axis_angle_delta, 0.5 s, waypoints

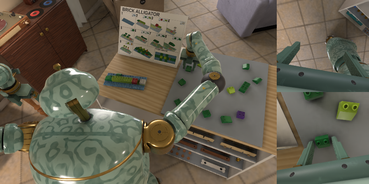R 669 -426 29, 1 1 -100, -36 -93 -1, 44. L 335 353 197, 0 0 -100, 0 -100 0, 110. Base. Camera -67 -242 857, 56 11 -82, 5 -99 -11

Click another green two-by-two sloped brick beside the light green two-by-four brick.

right position: 0.0 0.0 0.0; gripper: 0.0
left position: 0.0 0.0 0.0
base: 0.0 0.0 0.0
